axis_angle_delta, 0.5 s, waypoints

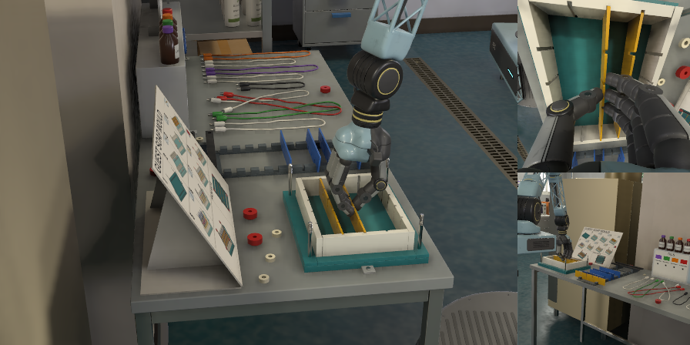R 518 372 952, 12 3 -99, 97 20 13, 0, tips 0 -12 175, 30 9 178, 0 9 177, -30 9 178. Base. Camera 571 1829 1736, 9 -89 -44, -100 -9 -2

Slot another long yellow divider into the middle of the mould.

position: -0.1 0.0 -0.4; rotation: 0.10 -0.87 0.48 0.4; thumb: 0.0 0.5 -0.2; index: 0.0 -0.4 -0.1; middle: 0.0 -0.3 -0.1; ring: 0.0 -0.4 -0.1
base: 0.1 0.0 0.0
